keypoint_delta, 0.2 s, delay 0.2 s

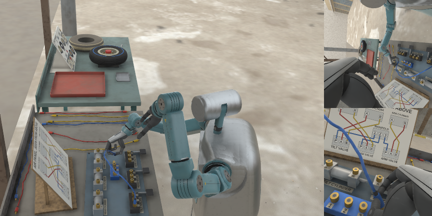R -175 1234 1637, 1 89 -46, -100 0 -1, 2, tips 18 35 106, 18 59 107, 6 45 62. L -23 761 1186, -59 81 2, -12 -6 -99, 96, tips 15 12 123, 21 -106 124, 4 -106 125. Base. Camera 2153, 3 49 87, 100 -7 0

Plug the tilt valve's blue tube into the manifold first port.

R506503481494455440503455441t501506497i501494497m500500501 L500501500
